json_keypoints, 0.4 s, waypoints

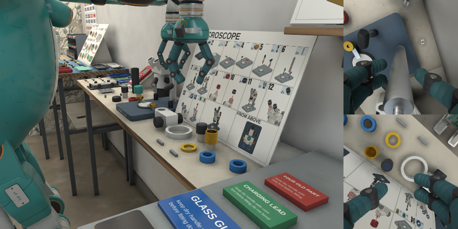R 420 -306 174, -1 -1 -100, -64 77 0, 34, tips 0 -26 145, 12 25 147, -12 25 147. L 538 -10 162, 0 0 -100, 89 -45 0, 35, tips 0 27 145, 12 -26 146, -12 -26 147. Base. Camera 34 -898 305, 46 83 -31, 87 -49 0
{"right": {"points": [420.4, -305.3, 293.7, 437.0, -326.6, 173.7, 402.4, -285.3, 173.7], "thumb": [0.0, -25.9, 145.4], "index": [11.5, 25.1, 146.6], "middle": [-11.5, 25.0, 146.7]}, "left": {"points": [538.4, -10.5, 282.2, 562.7, -22.7, 162.2, 513.6, 2.1, 162.3], "thumb": [0.0, 26.5, 145.4], "index": [11.5, -25.7, 146.3], "middle": [-11.5, -25.6, 146.8]}, "base": [0.0, 0.0, 0.000]}

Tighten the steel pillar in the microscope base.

{"right": {"points": [420.4, -305.4, 293.7, 437.1, -326.7, 173.7, 402.4, -285.3, 173.7], "thumb": [0.0, -26.3, 144.9], "index": [11.5, 25.3, 146.7], "middle": [-11.5, 25.5, 146.8]}, "left": {"points": [538.5, -8.2, 282.3, 562.7, 4.2, 162.2, 513.8, -20.3, 162.3], "thumb": [0.0, 26.6, 145.4], "index": [11.5, -25.8, 146.2], "middle": [-11.5, -25.5, 146.8]}}
